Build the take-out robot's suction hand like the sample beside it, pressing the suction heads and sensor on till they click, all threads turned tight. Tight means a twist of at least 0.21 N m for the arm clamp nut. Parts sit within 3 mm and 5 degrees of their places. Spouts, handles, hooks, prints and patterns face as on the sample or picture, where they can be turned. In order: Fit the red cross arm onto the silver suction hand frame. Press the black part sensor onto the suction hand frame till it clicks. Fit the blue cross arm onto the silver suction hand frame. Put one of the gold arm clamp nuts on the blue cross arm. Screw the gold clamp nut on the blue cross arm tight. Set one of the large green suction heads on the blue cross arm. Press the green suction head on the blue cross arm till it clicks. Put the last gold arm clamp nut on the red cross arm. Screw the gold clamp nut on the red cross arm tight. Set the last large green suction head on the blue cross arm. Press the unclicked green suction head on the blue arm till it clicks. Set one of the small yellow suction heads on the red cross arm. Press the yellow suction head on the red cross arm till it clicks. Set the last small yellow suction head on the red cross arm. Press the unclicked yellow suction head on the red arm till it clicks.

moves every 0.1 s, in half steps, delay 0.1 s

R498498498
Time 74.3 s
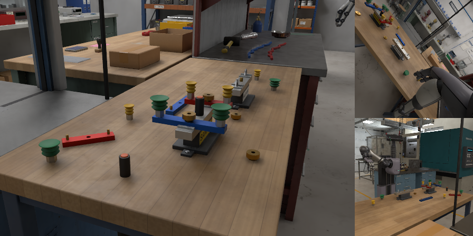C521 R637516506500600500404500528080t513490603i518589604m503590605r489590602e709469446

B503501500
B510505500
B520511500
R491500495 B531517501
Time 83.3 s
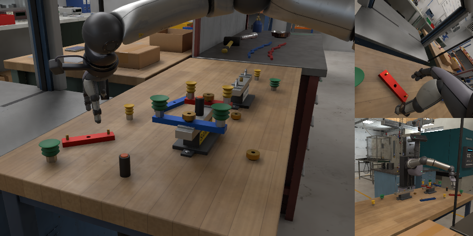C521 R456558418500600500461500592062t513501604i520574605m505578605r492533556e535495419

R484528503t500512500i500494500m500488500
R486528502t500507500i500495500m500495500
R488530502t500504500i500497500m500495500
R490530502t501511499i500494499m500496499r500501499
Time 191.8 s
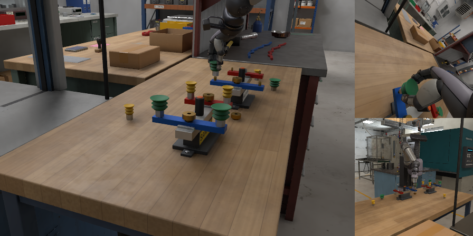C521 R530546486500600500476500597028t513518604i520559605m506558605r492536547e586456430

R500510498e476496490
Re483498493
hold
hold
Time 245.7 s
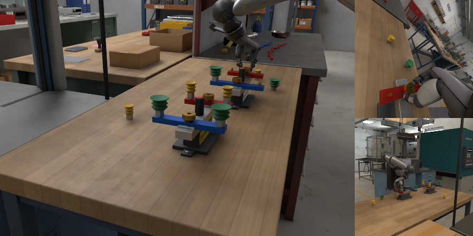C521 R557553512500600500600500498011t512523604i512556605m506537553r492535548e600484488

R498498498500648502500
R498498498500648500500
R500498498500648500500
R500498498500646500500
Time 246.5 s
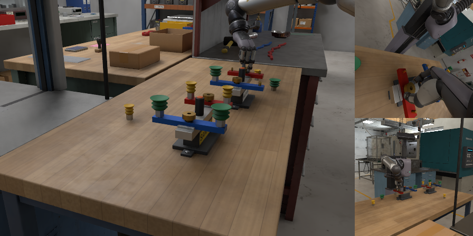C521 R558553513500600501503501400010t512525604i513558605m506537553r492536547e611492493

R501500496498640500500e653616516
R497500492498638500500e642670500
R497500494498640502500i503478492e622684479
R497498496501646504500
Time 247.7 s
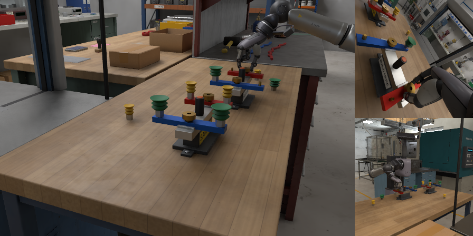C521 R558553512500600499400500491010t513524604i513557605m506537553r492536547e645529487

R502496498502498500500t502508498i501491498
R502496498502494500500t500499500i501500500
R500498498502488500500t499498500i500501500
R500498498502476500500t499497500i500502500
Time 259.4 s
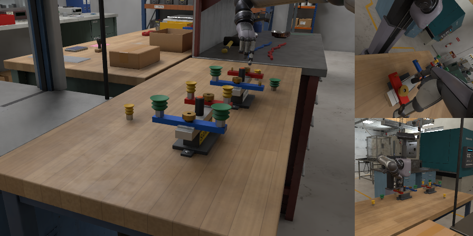C521 R558545513500600500521500402059t512490603i513588604m505536562r492534555e610490492

R497492494498366500500
R499494496498366500500
R499492496500366500500e459462475
R500494498500366500500e470440465
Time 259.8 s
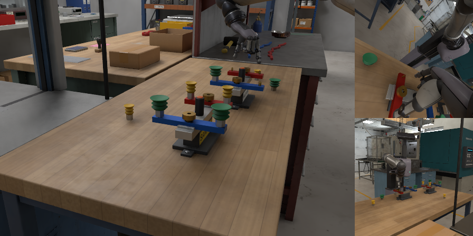C521 R557545512500600500576500435059t512490603i513588604m505536562r492534555e599487489

R502492498500364500500e486430464
R504490497500364500500e508438474
R504492499500364500500
R506492499500372500500
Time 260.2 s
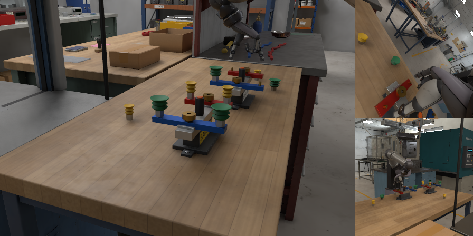C521 R558544513500600500599500513059t512490603i513588604m505536562r492534555e599477484

R517494503500402498500
R534494506500436498500
R557496515500456500500
R574498520500462500500
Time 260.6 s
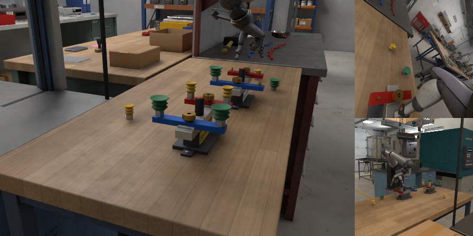C521 R562543514500600500588500547059t512490603i513588604m505536562r492534555e610474485

R572500520500464500500e587490499
R561508512498468498500e538440463
R553506511500474498500e484390418
R551502512502478500500e470390410
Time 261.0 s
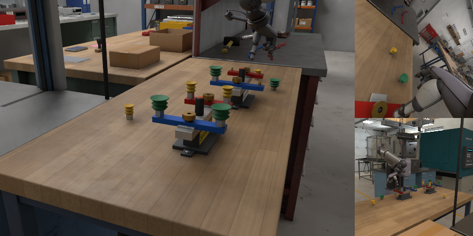C521 R572544517501600499578500563059t512490603i513588604m505536562r492534555e618467482

R562504518502474502500e470406410
R577514523502466502500e478428419
R579528525502462502500e476448433
R568540519502464500500e472468456
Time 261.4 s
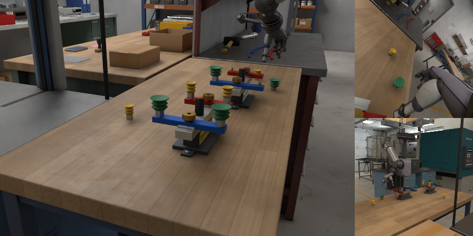C521 R583547521500600500566500575059t512490603i513588604m505536562r492534555e614454468

R546544510500470500500e463486474
R527546503500480500500e451498486
R513536502500488500500e454502492
Re469504497
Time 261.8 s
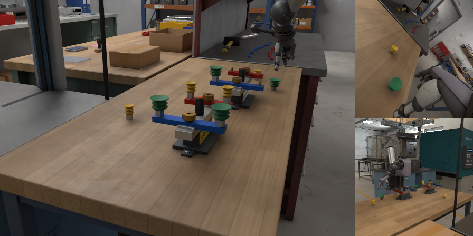C521 R589554522500600500555500583059t512490603i513588604m505536562r492534555e608452465

hold
hold
hold
hold
hold
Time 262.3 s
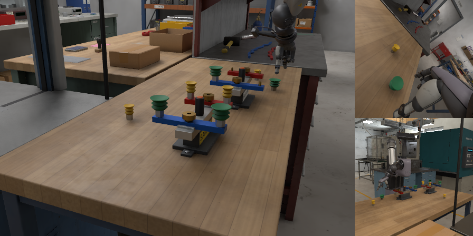C521 R589555522500600500555500584059t512490603i513588604m505536562r492534555e606453464

hold
Ri501501500m500500502
Ri503501500m499503515
Ri505501500m499519534
Ri506501500m499538538
Rm501546528
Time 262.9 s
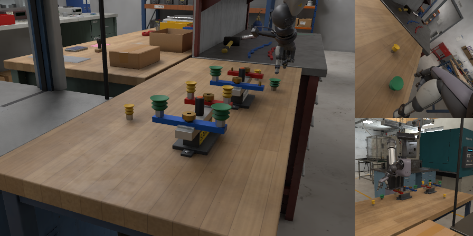C521 R589555522500600500555500584071t512490603i518588605m504559600r492534555e606453464

Rm501536511
Rm501522502
hold
hold
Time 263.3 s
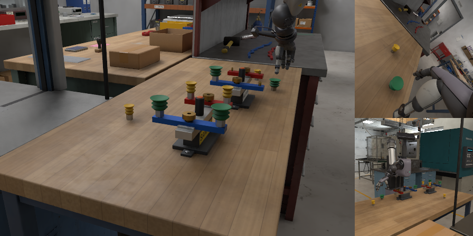C521 R589555522500600500555500584080t512490603i519588605m505588605r492534555e606453464

hold
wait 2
R496508511t500509502i500494501m500494500e481508505
R492518524i500488501m500488500e466518512
R489530530t500508501m500488500e459528521
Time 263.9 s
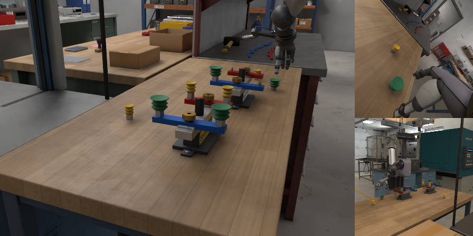C521 R589556525500600500555500584070t512497605i519579607m505582605r492534555e604453465

R487538531t500504500m500495500e464532526
R492544522t500503500i501501499m500496500e468534528
R496548511t500503500i501500499e470534525
R499544504t500505501m500497500e473530521
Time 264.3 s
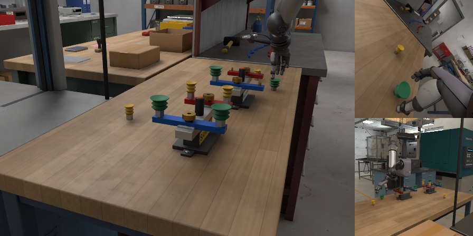C521 R588563528500600500555500584063t512500605i520576606m505577605r492534555e598459469

R498538500t501522499i499490500m500489499r500500498e476526516
R500526498t500504500i500498500m500497500r499500500e484518511
Rt501517498i499491500m500491499r500500498e491510508
Rt500490499i500505499m500506500r500500501
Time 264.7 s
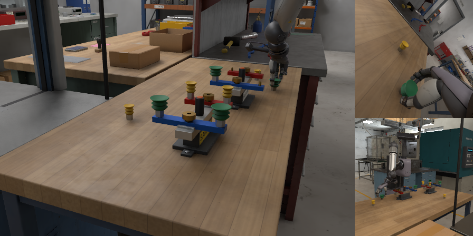C521 R587568528500600500555500584042t513515605i520569605m505569605r491534554e595462471

Ri500505500
hold
hold
R500498500t500506500i500495500m500495500
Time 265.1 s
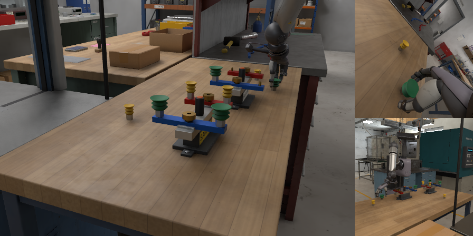C521 R587568528500600500555500584058t513504604i520576605m505575605r492534555e595462471

R500496500498500500500t500514500i500489500m500488500
Ri500489500m500488500
R500496500t500512500i500488500m500488500
Rt500509500i500488500m500489500
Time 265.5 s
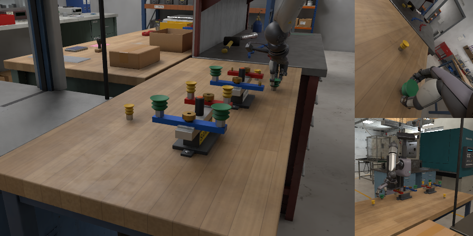C521 R587568529500600500555500584034t513517604i520564606m505563605r492534555e596462472

Rt500504499i500497499m500498499
Rt501514496i499495498m500495497r500500498
Rt502525492i499492497m500492496
Rt502525492i499490498m500489497r500500497
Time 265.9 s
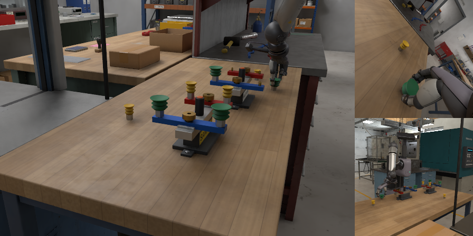C521 R587568529500600499555501584029t513520604i520561605m505562604r492534554e596462472

Rt502524492i499487497m500487496
Rm499486496r500500498
Rr500500498
Rt503524492r500500498
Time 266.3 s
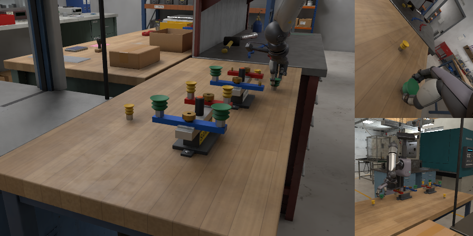C521 R587568529500600499555501584028t513520604i520561605m505561605r492534552e596462472

hold
R500496498r500500498
R500478498
R499454494500504500500
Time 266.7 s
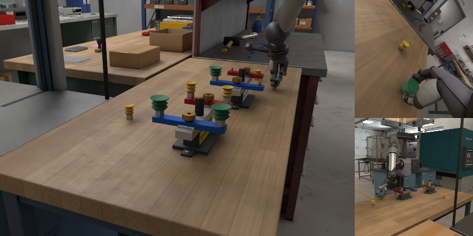C521 R587566529500600499555501584028t513520604i520561605m504561605r492534549e596461471

R493426481502508500500t502525492r500501498
R483404462502514500500
R468402432500518500500e525444435
R454410408500520500500
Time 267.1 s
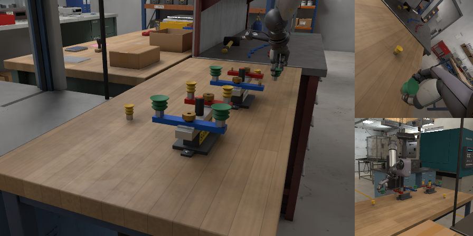C521 R585554524500600500560500580028t513520604i520561605m504561605r492535548e602454465

R444430388498522498500t501525492r500501499
R436448375500522498500
R435462369500522500500
R432472366500522500500e471480436
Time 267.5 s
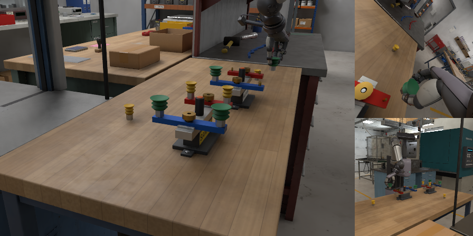C521 R576545506500600500569500573028t513520604i520561605m504561605r492536547e601448453

R432478366498522500500e467486439
R435482367498522500500
R439488379498520500500
R447494393498516500500
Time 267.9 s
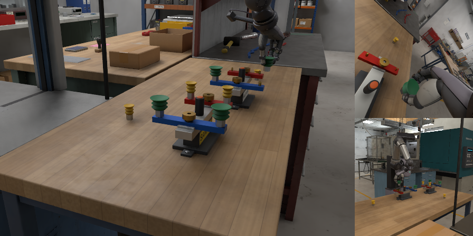C521 R565541486500600500577500564028t513520604i520561605m504561605r492536547e596446444

R459502416
R471508438
R481508463
R491504481500502498500
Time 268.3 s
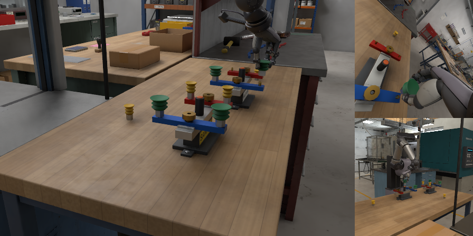C521 R560542475500600500579500561028t513520604i520561605m504561605r492536547e592446440

hold
hold
hold
hold
R499504496
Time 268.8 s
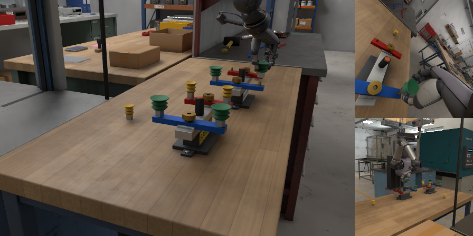C521 R559542474500600500580500560028t513520604i520561605m504561605r492536547e591447440

R497508494
R497512494
R497512496
R499512496
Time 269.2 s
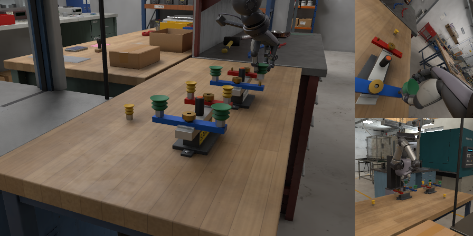C521 R559544473500600500580500560028t513520604i520561605m504561605r492536547e590447440

R500510498
R502510498e491504495
R500510498
hold
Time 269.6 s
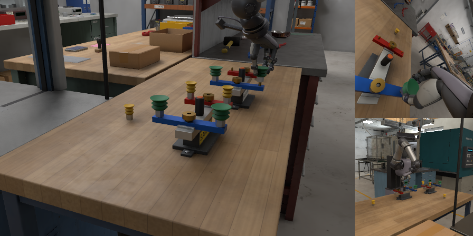C521 R559546473500600500580500560028t513520604i520561605m504561605r492536547e588448440

hold
R500502498
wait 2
R500504498
R500508498
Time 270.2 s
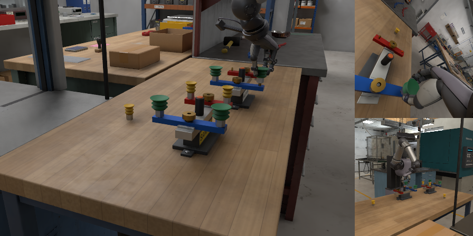C521 R559546473500600500580500560028t513520604i520561605m504561605r492536547e588448440

R500512498
R500516498
R500518498
R500522498
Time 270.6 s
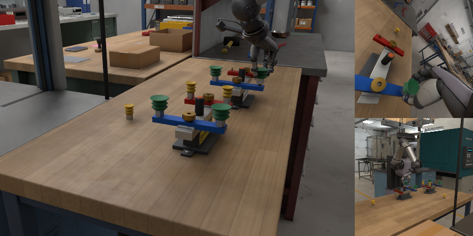C521 R559548473500600500580500560028t512520604i520560605m504561605r492536547e587449440

R500518498
R500518498
hold
R498500502500500500500
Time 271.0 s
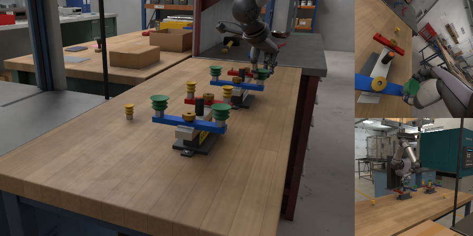C521 R559548473500600500580500560027t512520604i520560605m504561604r492536547e587449440

R498500500
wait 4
Rt503523492m501488496r500501500
R500500498498500500500t501512497i499495499m500494498
R498498498t500499500i500501500m499500500r500499500
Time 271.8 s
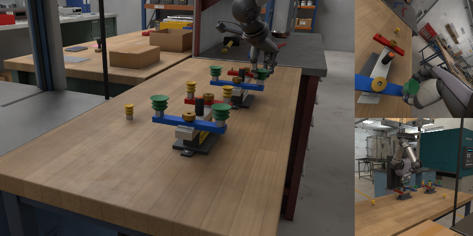C521 R559548473500600500580499560028t512520604i520560605m505561604r492536547e587449440

R498496500t500498500i500502500m499501500r500499500
Rt500497500i500503500m500503500
R500496498t500497500i500503500m500504500
R500494498t500490500i500508500m501509500r500499503
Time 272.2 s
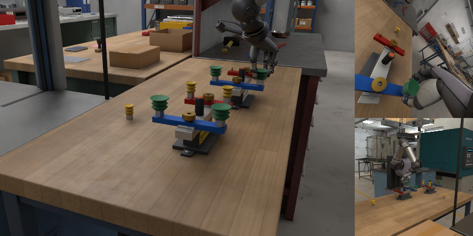C521 R559548473500600500580500560034t512517604i520563605m504564605r492535547e588448441

R502488498t500490500i500508500r500499504
R502480498r500499504
R499466496r500499505
R497456494t501499500r500500505
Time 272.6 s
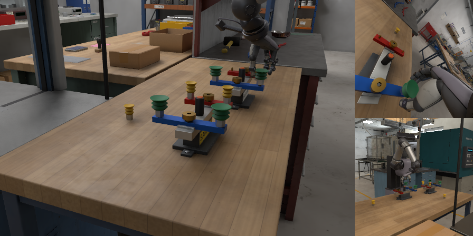C521 R559545473500600499580500560051t512507604i520571605m505572605r492534551e589447440

R488458488r500500504
R479472481
R471486474
R467500473
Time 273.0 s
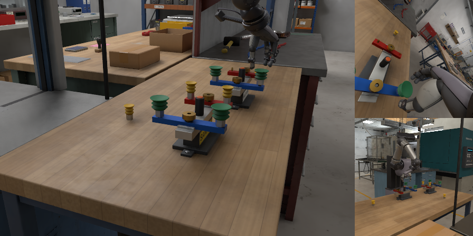C521 R556540471500600500580500560051t513507604i520571605m505572605r492534555e591446439

R474508480
R486514488
R495518493
R499520496500500502500
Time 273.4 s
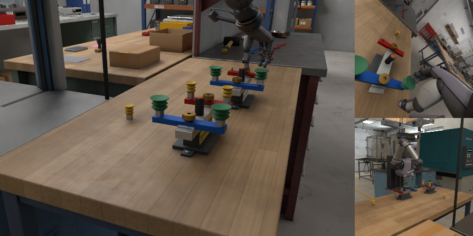C521 R553541469500600500580500560051t513507604i520571605m505572605r492534555e588448439

R499522496e485506494
R500522498
R499528496i499500501m501500501
R500532498498500500500i499500501
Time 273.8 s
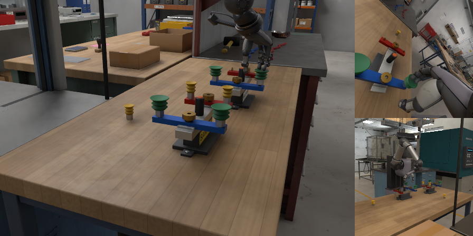C521 R553543469500600501580499560053t513507604i521573604m505573604r492534555e586448438

hold
Rm500498502
Ri499498501
hold
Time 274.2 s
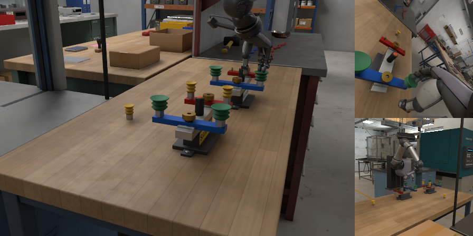C521 R553544469501600502580498560052t513507604i521573605m505572604r492534555e585449437

R500522500i499498501
Rm500500502
R500520500i498497500
R500508500
R500494500m500500502
R500484500
